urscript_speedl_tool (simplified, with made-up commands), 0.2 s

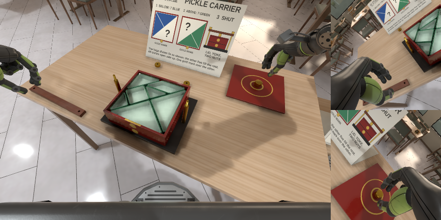R 391 361 439, 0 100 1, 7 -1 100, 27, tips 15 26 125, 24 67 126, 6 69 125, -10 41 66, -21 39 60. L -367 279 277, 0 100 0, -37 0 -93, 19, tips 15 -30 124, 24 -64 125, 7 -64 126, -10 -40 66, -22 -39 60. Base. Head 0 55. Camera 503, 0 82 57, 100 0 0

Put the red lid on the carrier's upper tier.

right: speedl(in_tool([-0.078, 0.108, 0.047, 0.00, 0.00, 0.00]), a=5)
right: rq_move(131)
right: set_thumb([0.000, 0.000, 0.000])
right: set_index([0.001, 0.024, 0.000])
right: set_middle([0.000, 0.010, -0.001])
right: set_ring([0.000, 0.000, 0.000])
right: set_little([0.000, 0.000, 0.000])
left: speedl(in_tool([0.000, 0.000, 0.000, 0.00, 0.00, 0.00]), a=5)
left: rq_move(206)
left: set_thumb([0.000, 0.000, 0.000])
left: set_index([0.000, 0.000, 0.000])
left: set_middle([0.000, 0.000, 0.000])
left: set_ring([0.000, 0.000, 0.000])
left: set_little([0.000, 0.000, 0.000])
set_base([0.000, 0.000, 0.00])
set_head([0.00, 0.00])
